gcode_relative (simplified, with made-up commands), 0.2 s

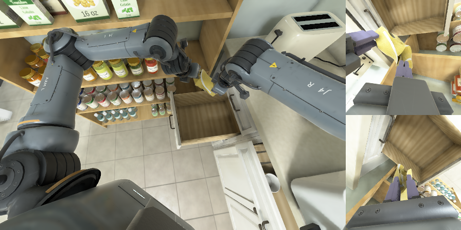R 598 16 952, 34 10 -94, -94 5 -33, 20. L 577 139 995, 60 -16 -78, -13 95 -30, 2. Base. Head 31 69. Camera 208 29 1431, 31 19 -93, 52 -85 0

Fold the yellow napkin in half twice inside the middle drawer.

T1 G91 G1 X-2.1 Y0.2 Z-1.6 A-0.9 B-0.9 C2.8 S50.2
T2 G91 G1 X1.7 Y1.5 Z5.8 A-1.8 B2.5 C5.9 S0.0
